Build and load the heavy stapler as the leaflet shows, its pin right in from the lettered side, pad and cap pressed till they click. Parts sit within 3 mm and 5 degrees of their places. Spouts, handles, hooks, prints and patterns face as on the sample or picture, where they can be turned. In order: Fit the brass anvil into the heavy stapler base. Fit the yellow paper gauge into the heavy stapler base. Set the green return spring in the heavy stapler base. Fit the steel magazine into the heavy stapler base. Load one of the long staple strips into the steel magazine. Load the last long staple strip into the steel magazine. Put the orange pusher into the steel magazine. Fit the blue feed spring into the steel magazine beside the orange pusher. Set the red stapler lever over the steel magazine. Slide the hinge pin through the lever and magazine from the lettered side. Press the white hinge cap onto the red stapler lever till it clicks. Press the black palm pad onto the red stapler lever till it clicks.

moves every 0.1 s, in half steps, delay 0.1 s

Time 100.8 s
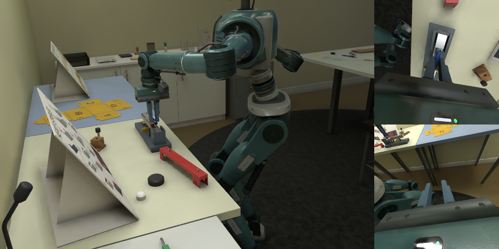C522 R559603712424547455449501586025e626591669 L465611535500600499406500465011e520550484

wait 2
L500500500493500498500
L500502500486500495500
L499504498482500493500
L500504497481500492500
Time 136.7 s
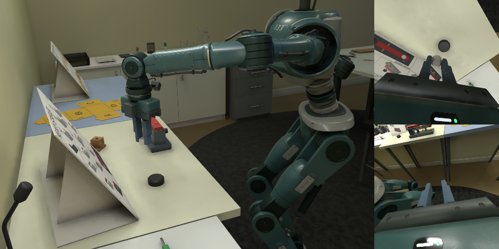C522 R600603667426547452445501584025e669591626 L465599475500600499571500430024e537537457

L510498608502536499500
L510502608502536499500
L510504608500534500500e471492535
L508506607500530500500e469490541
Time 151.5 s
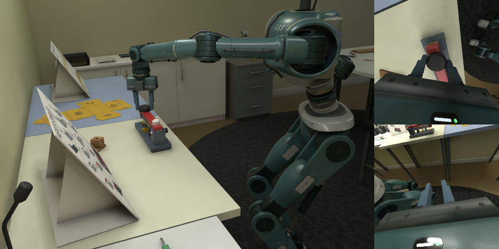C522 R600603667426547452445500584025e669591626 L453609567500600500599500483046e514546524

L500540500
L502542499
L496504501
L497504500
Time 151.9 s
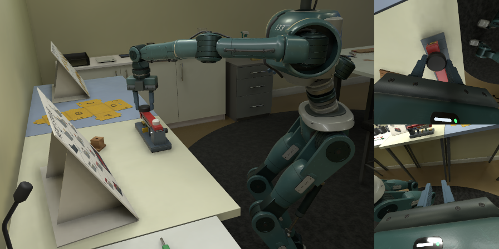C522 R600603667426547452445500584025e669591626 L453609567500600500599500483046e514546524

hold
hold
hold
hold
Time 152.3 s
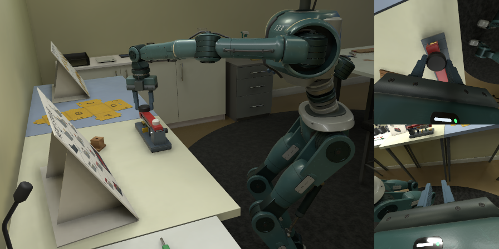C522 R600603667426547452445501584025e669591626 L453609567500600500599500483046e514546524

L500500500
hold
hold
hold
L500502500500500500511
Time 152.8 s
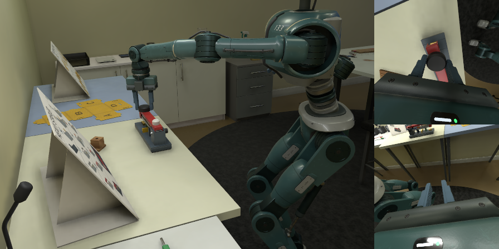C522 R600603667426547452445501584025e669591626 L453609567500600501599500483046e514546523

hold
hold
hold
hold
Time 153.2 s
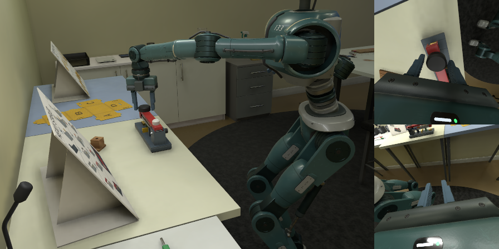C522 R600603667426547452445501584025e669591626 L453609567500600501599500483057e514546523

L500492500
L502482499
L507464500
L516446501500500500512
L534436502
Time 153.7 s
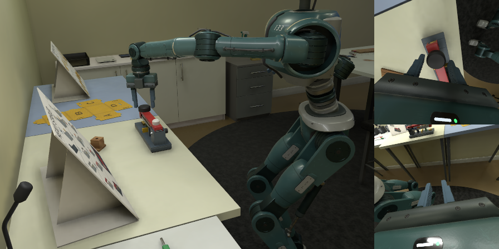C522 R600603667426547452445501584025e669591626 L454604567500600500599500483058e514542521

L561438501
L580446499
L586450500
L577458502
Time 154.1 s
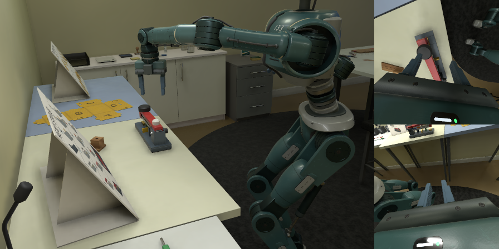C522 R600603667426547452445501584025e669591626 L467592567500600500599500483069e515531507

L564466501
L547476502
L531484501
L517490499
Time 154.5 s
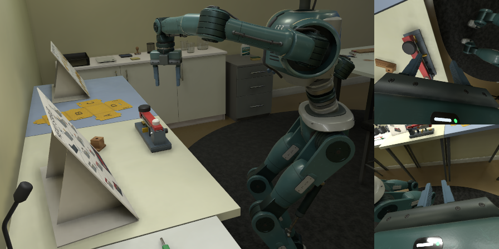C522 R600603667426547452445501584025e669591626 L479585567500600500599500483069e517526502

hold
hold
hold
hold
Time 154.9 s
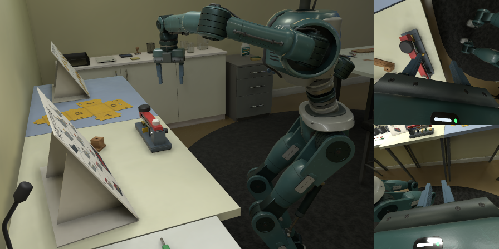C522 R600603667426547452445501584025e669591626 L481585567500600500599500484069e517525501

hold
hold
hold
hold
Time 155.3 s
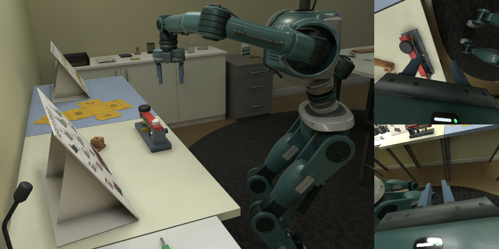C522 R600603667426547452445501584025e669591626 L481585567500600500599500484069e517525501

hold
hold
hold
hold
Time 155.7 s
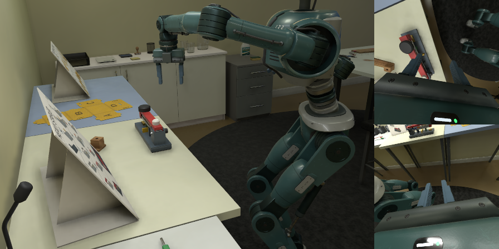C522 R600603667426547452445501584025e669591626 L481585567500600500599500484069e517525501

done
